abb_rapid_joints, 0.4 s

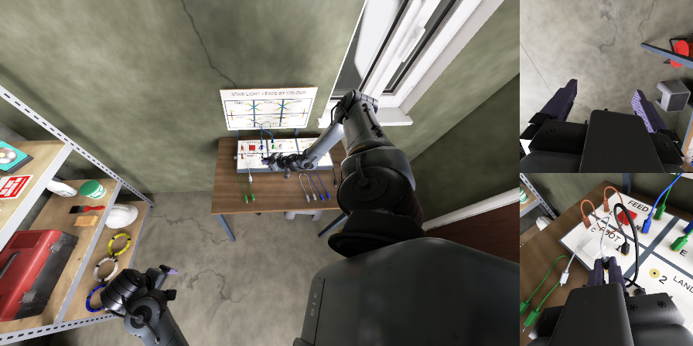R joints 46 83 -122 89 39 -19 99, 371 -621 885, 77 -22 -59, -28 -96 0, 12. L joints 18 -5 -25 90 10 -108 15, 492 63 950, 0 0 -100, 0 -100 0, 94. Torso joints 549. Base. Head -69 57. Camera 185 -65 1668, 20 -50 -84, -93 -36 0
T_ROB_R: MoveAbsJ [45.7,82.8,-121.6,89.3,38.7,-19.4,99.2], vmax, fine, tool0;
T_ROB_R: g_MoveTo 11.8;
T_ROB_L: MoveAbsJ [17.6,-4.8,-25.0,89.7,10.5,-107.9,15.3], vmax, fine, tool0;
T_ROB_L: g_MoveTo 94.0;
Set_torso [548.6];
Set_base [0.0,0.0,0.0];
Set_head [-68.8,57.2];

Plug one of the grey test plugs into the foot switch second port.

T_ROB_R: MoveAbsJ [44.6,81.0,-121.7,87.1,39.5,-19.5,100.2], vmax, fine, tool0;
T_ROB_R: g_MoveTo 0.0;
Set_head [-68.7,57.3];
